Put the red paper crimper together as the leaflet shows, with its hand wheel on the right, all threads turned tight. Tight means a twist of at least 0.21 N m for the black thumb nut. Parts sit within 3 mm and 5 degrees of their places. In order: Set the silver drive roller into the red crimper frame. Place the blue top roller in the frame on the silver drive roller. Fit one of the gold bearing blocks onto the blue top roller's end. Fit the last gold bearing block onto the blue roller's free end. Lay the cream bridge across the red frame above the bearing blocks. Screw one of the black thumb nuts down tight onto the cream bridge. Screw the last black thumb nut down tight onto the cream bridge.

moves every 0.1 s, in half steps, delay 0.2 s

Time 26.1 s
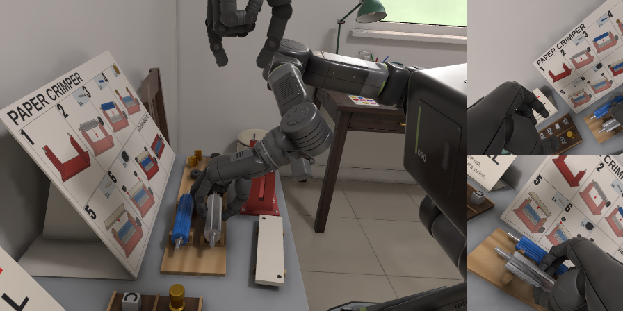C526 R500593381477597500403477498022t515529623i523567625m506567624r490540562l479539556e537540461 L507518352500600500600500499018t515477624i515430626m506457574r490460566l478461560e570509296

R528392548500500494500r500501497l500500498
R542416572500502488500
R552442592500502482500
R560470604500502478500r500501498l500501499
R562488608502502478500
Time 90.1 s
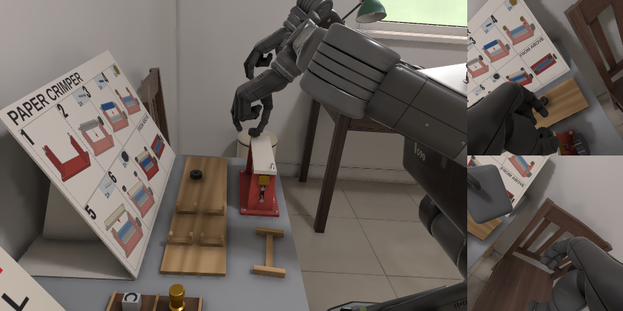C526 R528558488500600499400500500058t515510624i524583626m506583625r490540566l479539560e601543540 L516574437501600500599499513021t517479625i515430625m507456574r490460566l479461560e541523359

L548500550500488500500e512492572
L510498576498486500500t500499499
L464498550500486500500t501500500
L444498502500488500500i502510499
L460498442500488500500
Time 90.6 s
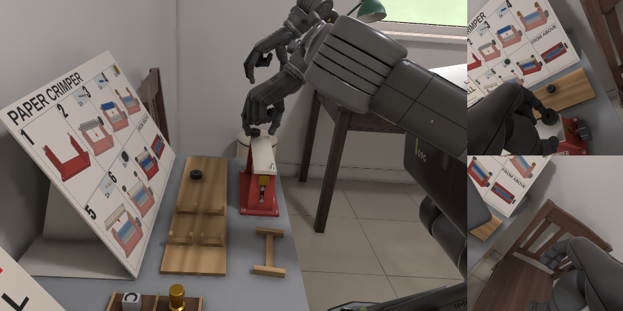C526 R528558487500600500400500500058t515510624i524583626m506583625r490540566l479539560e601543540 L522574436500600500597500525024t514477624i513420626m507456574r490460566l479461560e543521364

L496498416502488500500i500501500
L514498432
Lt493491499
Lt496493499
L504500502498500500500t499498499
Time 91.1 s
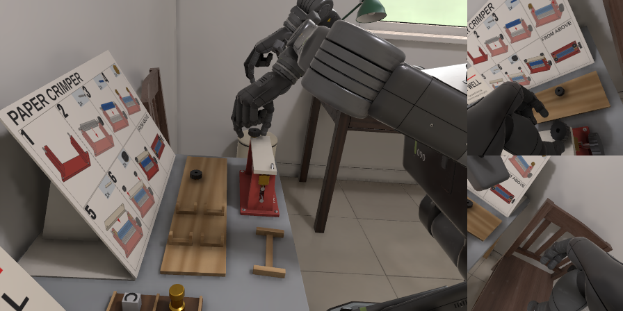C526 R528558488500600500400500500058t515510624i524583626m506583625r490540566l479539560e601543540 L517574428500600500594500534025t517482625i515429625m507456574r490460566l479461560e541522357

hold
Lt501501500
L518496506
L548498524e508492534
L552498550e512492558
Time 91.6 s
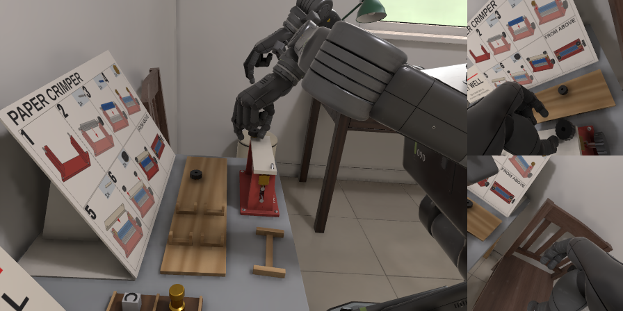C526 R528558488500600499400500500058t515510624i524583626m506583625r490540566l479539560e601543540 L517574428500600500594500534019t515476624i515429625m507456574r490460566l479461560e541522357

L522498574e516498580
L476498560
L446500522i502510499
L450498466i502511499
L480496424i500503500
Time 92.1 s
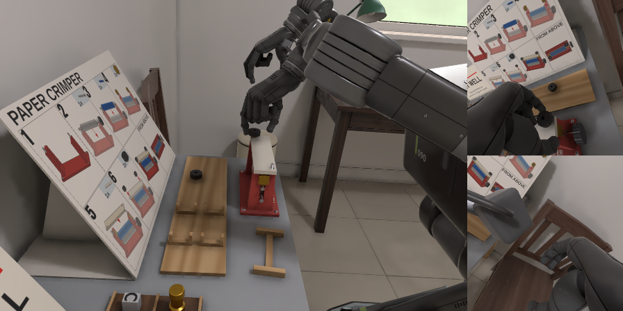C526 R528558487500600500400500500058t515510624i524583626m506583625r490540566l479539560e601543540 L522574439500600499594500535024t515477624i514421626m507456574r490460566l479461560e544521369

L526498432i500500501
L558498474i500499500e502490484
L554498530t495492499i500499500e510492540
L522498574t499498500e516498580
L478500564e510508562
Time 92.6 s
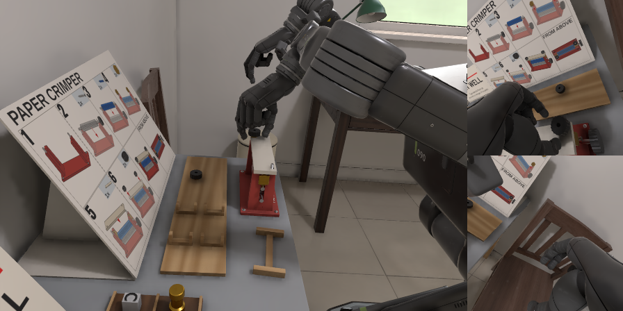C526 R528558487500600500400500500058t515510624i524583626m506583625r490540566l479539560e601543540 L520574429500600500594500535021t516479624i515430626m507456574r490460566l479461560e541521359

L446500524i502509499e500510520
L450498466i502511499e490506466
L480496422i500503500e486498428
L526496432i499500500e492494440
L560498472i499499500e502490486
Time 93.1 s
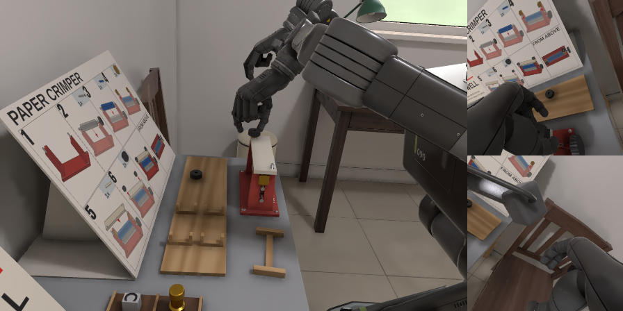C526 R528558488500600499400500500058t515510624i524583626m506583625r490540566l479539560e601543540 L516574438500600499594500535019t515477624i515429625m507456574r490460566l479461560e543522367

L554498530t495492499i500499500e508496538
L522500572t499498500e514502578
L476498564
L446500524i502509499
L450498466t501500500i502510499
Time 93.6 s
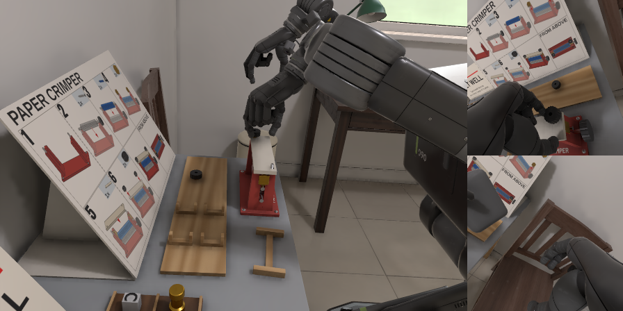C526 R528558487500600500400500500058t515510624i524583626m506583625r490540566l479539560e601543540 L523574435500600499594501535023t514477624i513421626m507456574r490460566l479461560e543521365

L482498422i500502500
L528498432
L558498474e504486486
L552498530t495492499
L522498574t499498500
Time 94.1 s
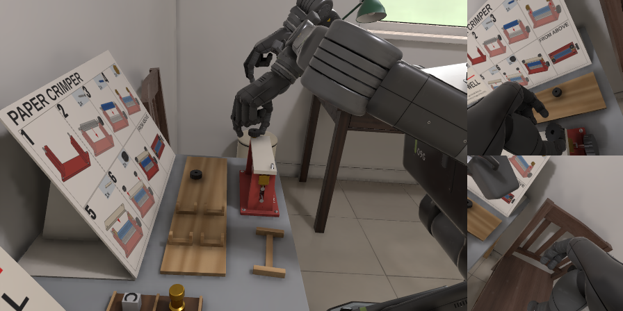C526 R528558488500600499400500500058t515510624i524583626m506583625r490540566l479539560e601543540 L517574431500600500594500534026t519483625i515430625m507456574r490460566l479461560e541522360

L478498562
L448500524i502509499
L450498466i502510499
L482498422i500502500e486496428
L526498430e494490438
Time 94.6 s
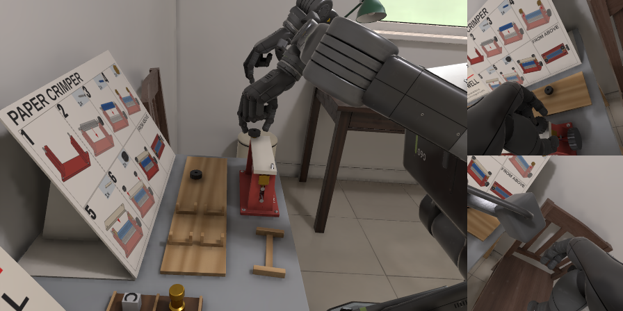C526 R528558488500600499400500500058t515510624i524583626m506583625r490540566l479539560e602543540 L519575440500600499594500534020t515477625i515428626m507456574r490460566l479461560e543522369

L558498472i500499500e502490484
L552498530t495492498e510492540
L524498574t499498499
L478498564
L448500524t501501500
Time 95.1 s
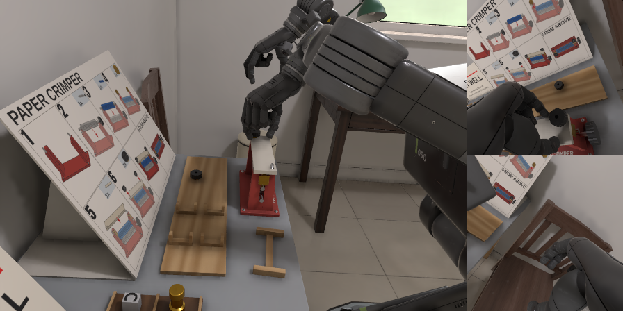C526 R528558487500600500400500500058t515510624i524583626m506583625r490540566l479539560e601543540 L523575432500600500594500534019t515477625i515430625m507456574r490460566l479461560e542520362

L456498480i501510499
L494496460i500502500
L526496472
L526496486
hold
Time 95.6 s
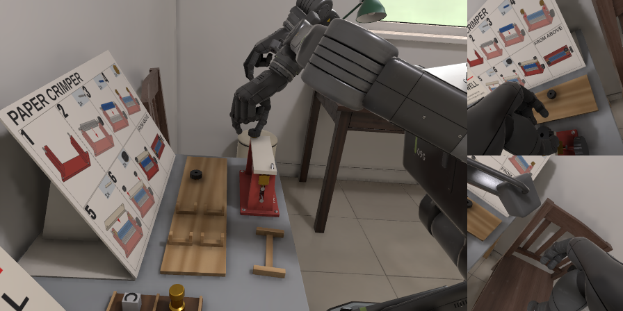C526 R528558488500600499400500500058t515510624i524583626m506583625r490540566l479539560e601543540 L517575436500600500594500534019t516477624i515430625m507456574r490460566l479461560e542522365

hold
hold
L492498470
L490498450
L516498468e500492474
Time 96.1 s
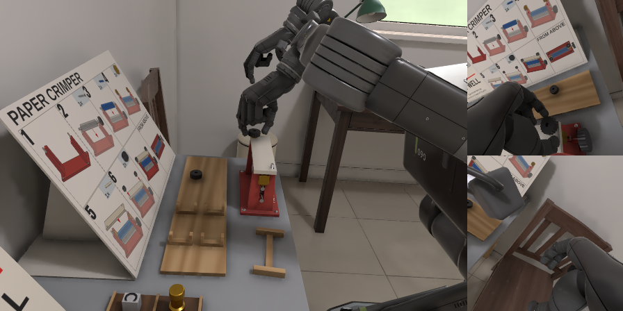C526 R528558488500600499400500500058t515510624i524583626m506583625r490540566l479539560e601543540 L519574435500600500594500534019t515477624i515430625m507456574r490460566l479461560e542521364

L546498514
L538498560500500500500
L500496576
L458498544
L442500496i503512499
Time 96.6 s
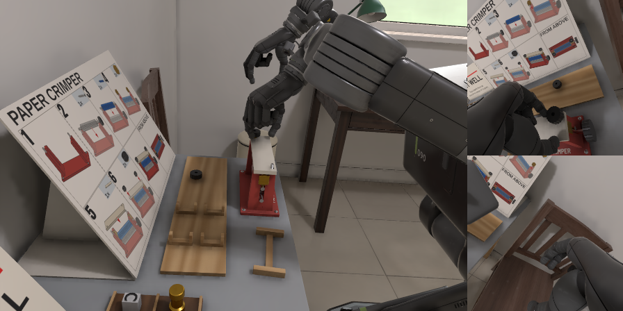C526 R528558487500600500400500500058t515510624i524583626m506583625r490540566l479539560e601543540 L524574433500600499594500535022t515477624i514425626m507456574r490460566l479461560e543520363

L462498440i501505499e486500444
L502496420i500501500e492488428
L546496452t497498500i499499500
L560498494t492492499
L530498528
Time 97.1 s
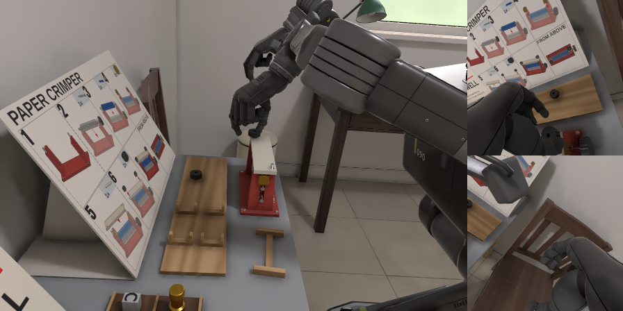C526 R528558488500600499400500500058t515510624i524583626m506583625r490540566l479539560e601543540 L516574433500600500594499534026t522484625i516431625m507456574r490460566l479461560e542521361

L488498532
L472498516
Lt501500500
L500498498
hold
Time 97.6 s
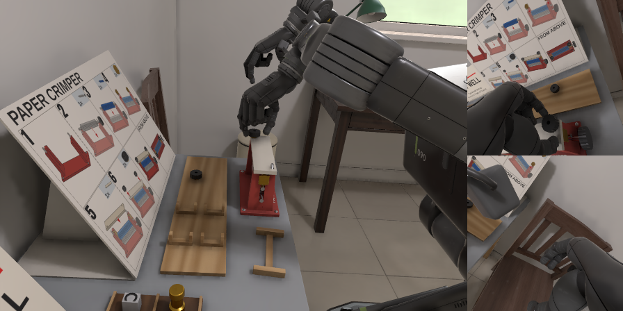C526 R528558488500600499400500500058t515510624i524583626m506583625r490540566l479539560e601543540 L520575434500600500594500535019t514477624i515429625m507456574r490460566l479461560e542521364

hold
L502500498t500496500i500505500
L502502498t500490500i501511500
R502498498 Lt500497500i501504500
L502500498500502500500t501489497i502512496m500500498r500500498l500499498
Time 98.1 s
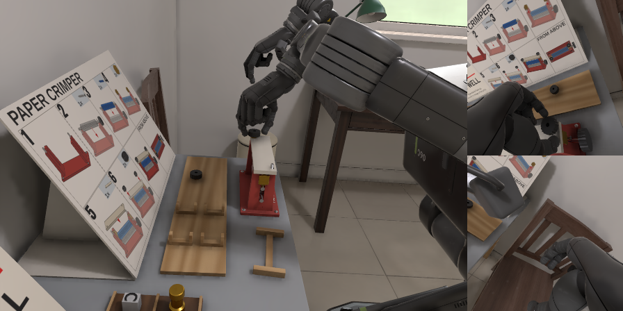C526 R528558488500600499400500500058t515510624i524583626m506583625r490540566l479539560e601543540 L519575435500600500594500535018t515476624i515430625m507456574r490460566l479461560e542521364

L502500498500514500500t502479493i503521492m500500497r500500497l501500497
L502500498500526500500t502473490i504527489m500500497l501500497
L502498498500534500500m500500497r500500497l501500497
L502498498500534500500t502473490i505527489m500500497r500500497
L502498498500534500500m500500497l500500498
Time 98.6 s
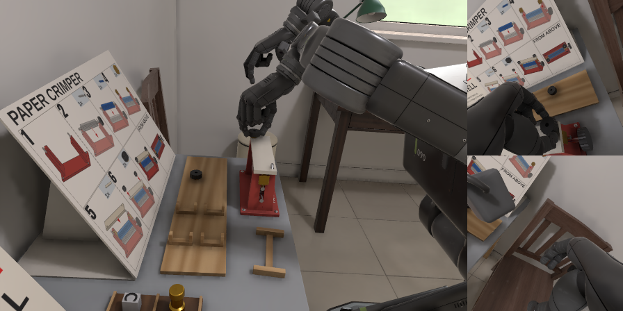C526 R528558488500600499400500500058t515510624i524583626m506583625r490540566l479539560e601543540 L519575434500600500596500527011t516471624i515434625m507456571r490460563l479461557e542521362

L502498498502534500500m500500497r500500497l500500498e496502468
L502498498502536500500
L502498498500536500500m500500497r500499497l500499498
L502498498500534500500
L502498498500534500500m500500497r500499498l500499498
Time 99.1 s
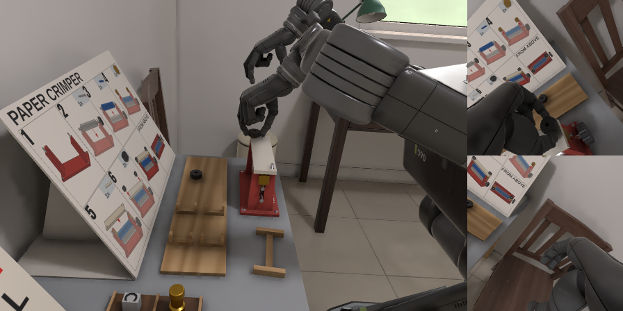C526 R528558488500600499400500500058t515510624i524583626m506583625r490540566l479539560e601543540 L519575434500600500600500498011t516471624i516434625m507456567r490460559l479461554e541522354

L502498498500534500500
L502498498500536500500
L504498500502534500500m500499499r499499499l500499499e498508470
L502498498502534500500
L502498498500534500500
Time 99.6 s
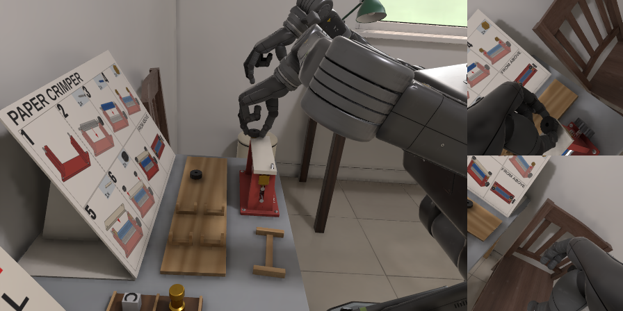C526 R528558488500600499400500500058t515510624i524583626m506583625r490540566l479539560e601543540 L519575434500600499595500470011t516471624i516434625m507456563r490459557l478460551e539525347

L502498500500536500500t503474490r500499499
L504498500500536500500
L504498498502534500500
L504498498500534500500
L502498500500534500500
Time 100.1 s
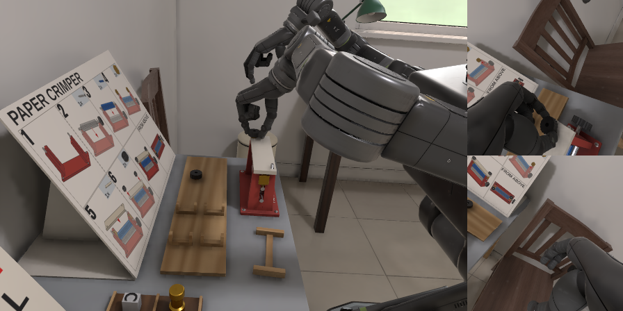C526 R528558488500600499400500500058t515510624i524583626m506583625r490540566l479539560e601544540 L519575434500600500582500443011t516471624i516434625m507455563r490458556l478459551e539528340

L504498500500536500500
L504498500502534500500
L504498498500534498500e498518490
L504498500500534498500
L504498500500536500500
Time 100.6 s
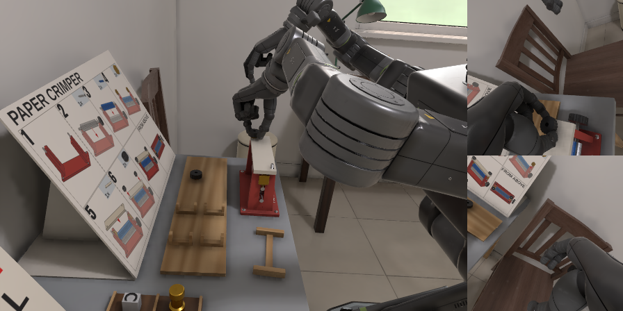C526 R528558488500600499400500500058t515510624i524583626m506583625r490540566l479539560e601544540 L519575434499600500563500422011t516470624i516434625m507455563r490457556l478459551e538533336

L504498498502536500500
L504498500500536500500
L504498500500534498500
L504498500500534500500e496514506
L504496498500534500500
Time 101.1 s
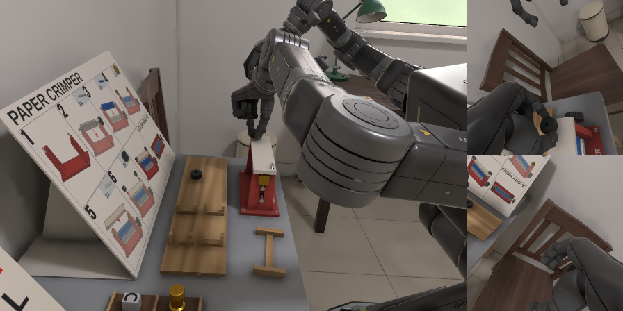C526 R528558488500600500400500500058t515510624i524583626m506583625r490540566l479539560e602543540 L519575434500600500538500407011t516471624i516434625m507455563r490457556l478459551e537538334

L504496500500536500500
L504498500500536498500
L506498498500536498500
L506498498500536500500
L506498498500536500500
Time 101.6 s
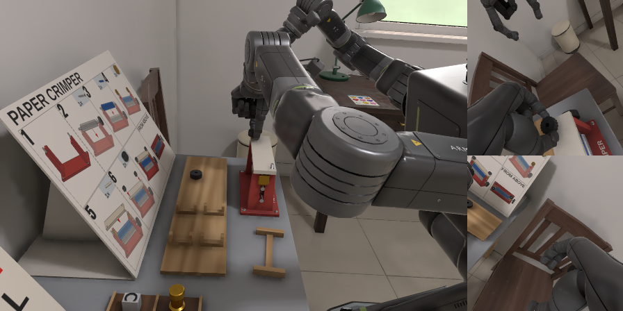C526 R528558488500600499400500500058t515510624i524583626m506583625r490540566l479539560e602544540 L519575434500600500510500401011t518471624i516435625m507455563r490457556l478459551e536542336

L506498498500536500500
L506498498498536500500
L506498498498536500500t498474490
L506496498498536498500
L506496498500536498500e498502532
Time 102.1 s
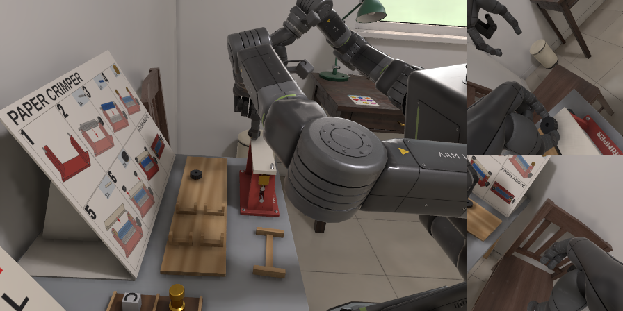C526 R528558488500600499400500500058t515510624i524583626m506583625r490540566l479539560e601543540 L519575434499600500481500402011t519470624i515435625m507455563r490457556l478459551e535546340

L504498498500536500500
L504498498500534500500
L504498498498524500500t496474490
hold
hold
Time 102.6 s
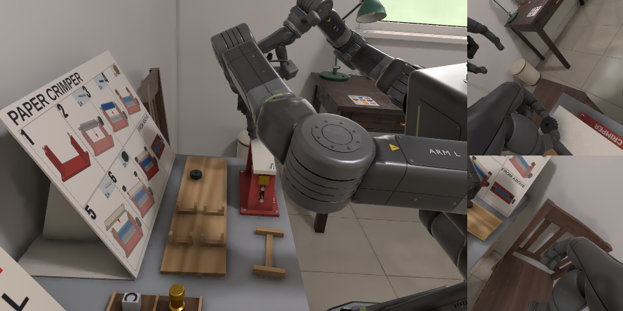C526 R528558488500600500400500500058t515510624i524583626m506583625r490540566l479539560e602543540 L519575434500600501455500411010t520470624i515435625m507455563r490457556l478459551e535548346

hold
Lt496486496i502514496
Lt501500500i500501500
Lt500501500i500499500
L504498498500494500500t500501500i500498500
L502498498500456500500t499501500i500498500
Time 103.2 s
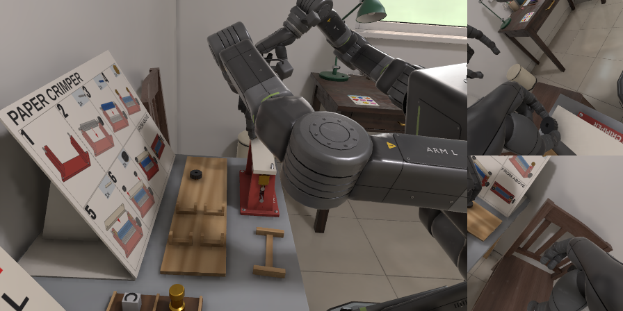C526 R528558488500600499400500500058t515510624i524583626m506583625r490540566l479539560e602543540 L519575434500600500450500413012t521472624i515434625m507455563r490457556l478459551e535548348

L502498496500416500500t499502500i500498500e506478436
L502496496500396500500t497506500i500496500m500501504r500500503l500501503
L504496498500396500500t496506500m500501506r500501504
L504498500502396500500t496504500m500500506r500502507l501502506
L502498500502396500500m499500506l501501504
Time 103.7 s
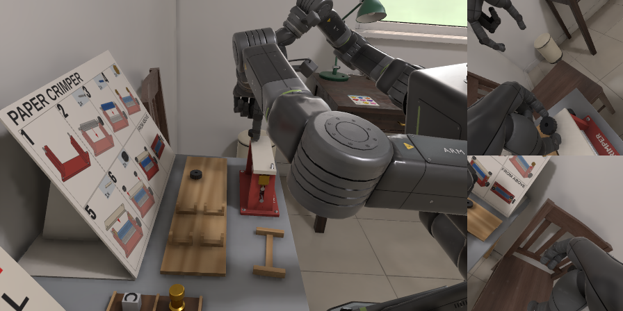C526 R528558487500600500400500500058t515510624i524583626m506583625r490540566l479539560e602543540 L519575434500600499500499400019t519477624i515430625m507456565r490458557l478459552e536544338

L502498498502394500500i500499500m499500505r500500504l500500502e512432516
L502496498500392500500m500501504r500500502l500500502
L502496498502402500500m500500502r500500502
L502496500502440500500m500500502
L500498498500476500500r500500502l501500502
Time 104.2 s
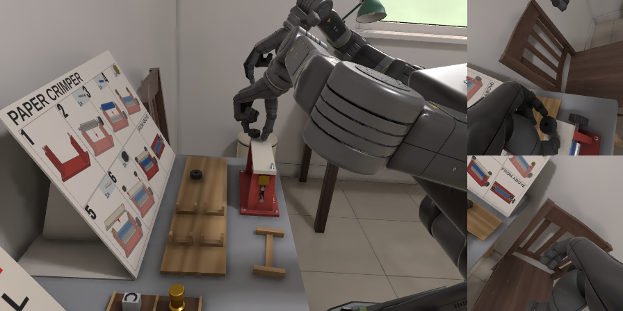C526 R528558488500600499400500500058t515510624i524583626m506583625r490540566l479539560e602543540 L520575434500600499576499435022t516479624i515427625m506457573r490459564l478460557e539529337

hold
hold
Lt499499500
Lt499493500i500506500
Lt499489500i500511500
Lt500489500
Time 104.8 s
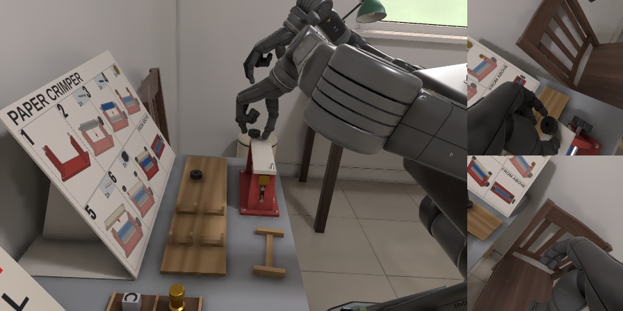C526 R528558488500600500400500500058t515510624i524583626m506583625r490540566l479539560e601543540 L519575434500600500587500450022t516479624i515427625m506457574r490459566l479461560e539526342

Lt501498500i501502500
L502498498500502500500t501489496i502512496m500500498r500500498l500500498
L502498498500514500500t503478492i504522492m500500497r500500497
L502498498502526500500t503473489i504527489l501500497e500506484
L502496498502532500500t502474490i504525490m500500497r500500497
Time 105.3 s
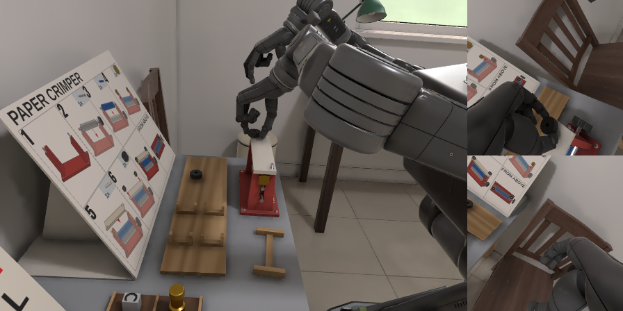C526 R528558488500600499400500500058t515510624i524583626m506583625r490540566l479539560e601543540 L519575434500600500586500450012t515472624i515433625m506457574r490459566l479461559e539526342

L504496500500532500500t502472490i505528489m500500497r500500497l501499498
L502496500500534500500t502473490m500500497l500500498
L502496500500534500500m500500497r500500497l500500498
L502498498502534500500
L504498500500532500500m500500497r500499497l500499498
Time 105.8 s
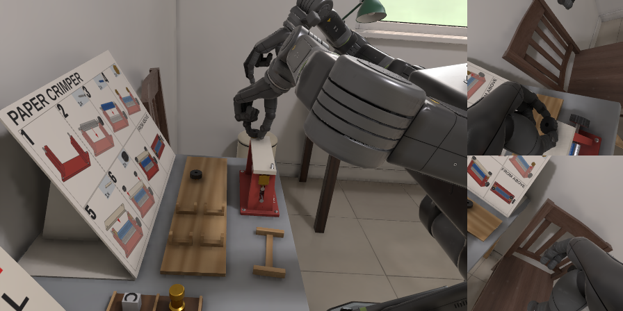C526 R528558488500600499400500500058t515510624i524583626m506583625r490540566l479539560e601543540 L519575434500600499572499431010t516470624i519435625m506457569r490459561l479460555e539528338

L504498500500526500500
L500498496500518500500t500473489i499525489m500500497r500499497l500499498
L498498496502512500500
L498498494500512500500
L496496494500510500500m500499499r499499499l500499499
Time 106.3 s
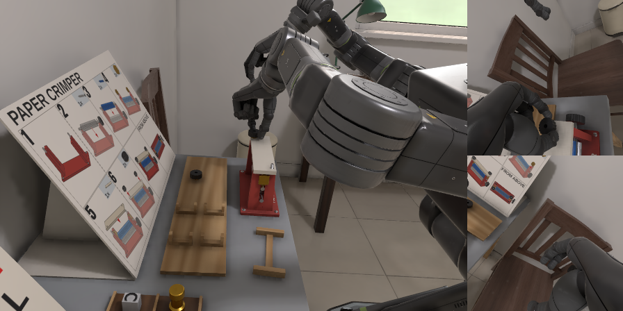C526 R528558488500600499400500500058t515510624i524583626m506583625r490540566l479539560e602543540 L520575435500600500554500416009t517470624i519437625m506456565r490459558l479459553e538533335

L496496494500512500500
L496496494500518500500
L496498494500526502500
L496498494500530502500
L496496494500532500500e496516504
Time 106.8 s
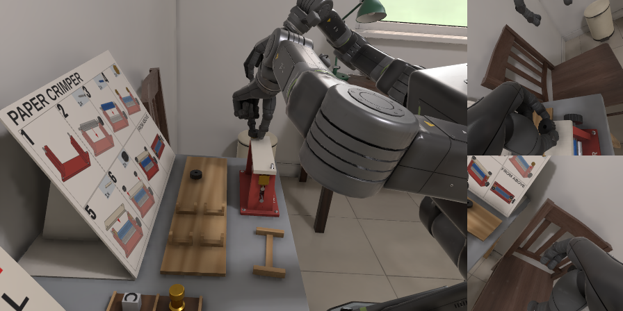C526 R528558488500600499400500500058t515510624i524583626m506583625r490540566l479539560e601543540 L520575435501600500543500410009t518470624i516436625m506456563r490458556l478458551e538535334

L498496494500532500500t496474490m500499499r500499499
L498498494500534500500
L498496494500534500500
L498496496498534500500t493475490i505526489
L500496496498534500500t491476491i505527489
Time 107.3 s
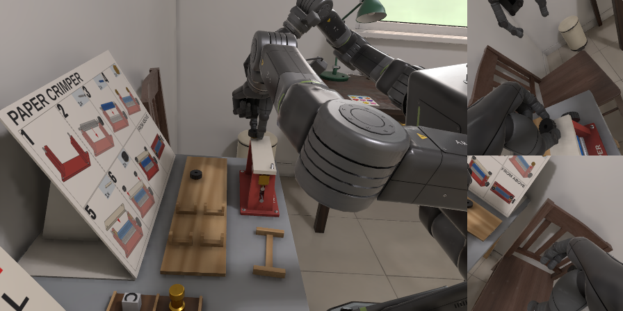C526 R528558488500600499400500500058t515510624i524583626m506583625r490540566l479539560e601543540 L520575435500600501518500402009t522469623i515436625m506455563r490457556l478458551e537540335

L496496496500532502500
L494498496500524502500t491477490
L492496496500518502500
L492496496500512500500t489477490
L492496496500510500500
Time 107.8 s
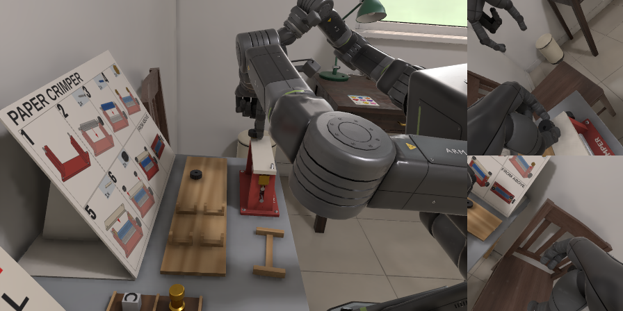C526 R528558488500600499400500500058t515510624i524583626m506583625r490540566l479539560e601543540 L521575435500600500492500400006t523467623i515438624m506455562r490457556l478458551e536544338

L492496496500510500500e500496508
L492496496500512502500t488478491i505525489
L492496496500512502500
L490498496500510502500t487479491
L488496496498508502500
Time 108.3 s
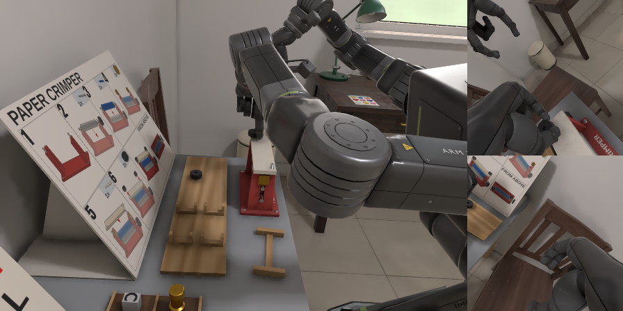C526 R528558488500600499400500500058t515510624i524583626m506583625r490540566l479539560e601543540 L521575435501600500482500402005t523466623i515438624m506455562r490457556l478458551e536545339

L486496496498510502500t487480491i504522490
L486496498500510502500
L486496498500510502500t497480492i503518492
L486496500500518502500
L486496500500524502500t497481492i497513494
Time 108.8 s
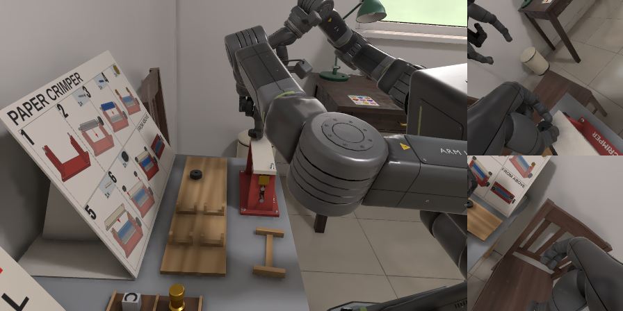C526 R528558488500600500400500500058t515510624i524583626m506583625r490540566l479539560e601543540 L521575434501600500472500404000t521465623i522446622m506455562r490457556l478458551e535546341

L484496500500522500500t497479491i499516493
L484496500502516502500t496481492
L480496500502510502500t495486494i501514493
L482498498500508502500t494498500i501510496
L482498496500508502500t493503501i500507497
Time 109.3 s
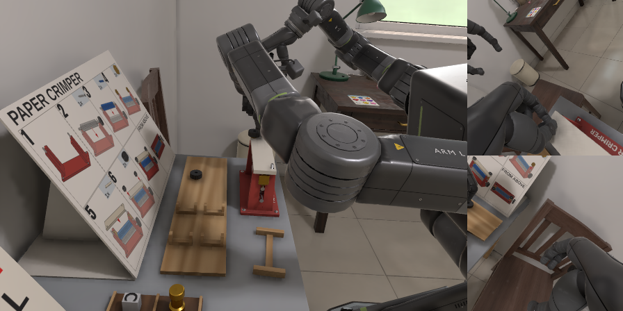C526 R529558488500600499400500500058t515510624i524583626m506583625r490540566l479539560e602543540 L522575434501600500456500410000t524451618i518447622m506455562r490457556l478458551e535547346

L480498496500508502500t493506503i500504499
Lt492509503i499501499
Lt492510504i499500500
Lt492511504i499499500
hold
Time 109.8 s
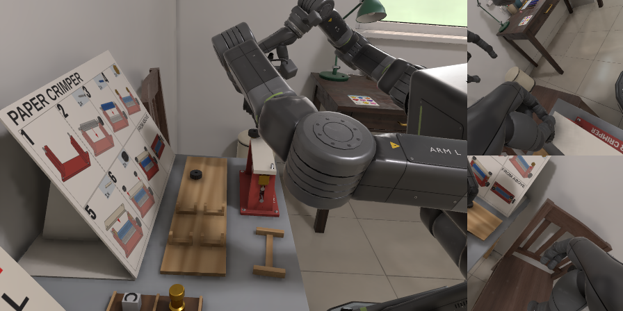C526 R528558488500600499400500500058t515510624i524583626m506583625r490540566l479539560e602543540 L522575435501600500448501414000t524450618i517446623m506455562r490457556l478458551e535548348

L482498496i500501499
L498500498500500500500
hold
Lt491508504i500504500
hold
L502498498500500500500
Lt492505503i501505498
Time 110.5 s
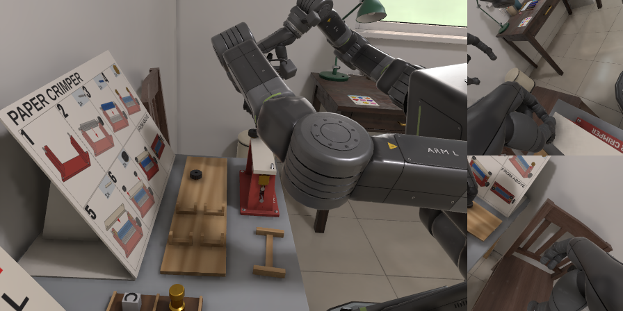C526 R528558488500600499400500500058t515510624i524583626m506583625r490540566l479539560e601543540 L522575435501600501448501415000t524451618i516444623m506455562r490457556l478458551e535548348

Li501505498
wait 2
L502498498500500500500
hold
Lt493504501
hold
Lt494504501i500504499
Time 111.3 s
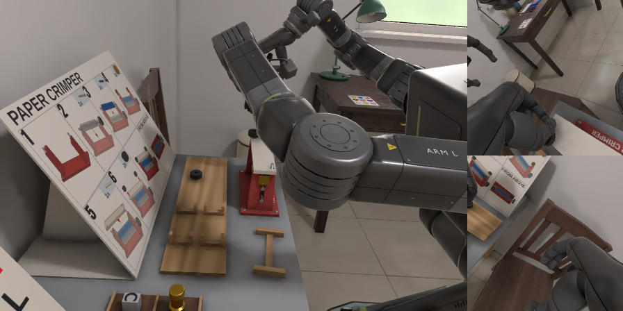C526 R528558488500600499400500500058t515510624i524583626m506583625r490540566l479539560e601543540 L523575435502600501447502415000t523453620i516445624m506455562r490457556l478458551e535548348

Lt494507502i500501500m500500502r500500501l500500501
Lt493516504i499491502m500502506r500500503
Lt493524504i498483502m500501507r500501506l501503505
Lt493525504i498482502m500501508r500502505l501502505
Lt492526503r500501504
Lt490524503m500501504l500500502
Lt489518501i500499500m500500502r500500502l500500502
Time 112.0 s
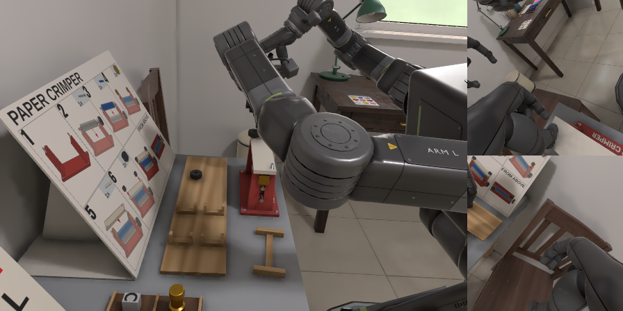C526 R528558488500600499400500500058t515510624i524583626m506583625r490540566l479539560e602543540 L524574436502600502447502415006t522464621i515431626m507456570r490458561l479460555e535548348

Lt496504501m500500502r500500502
Lt501495500r500500502l500500502
Lt503491500
Lt503493500r500501501l501500501
Lr500501501
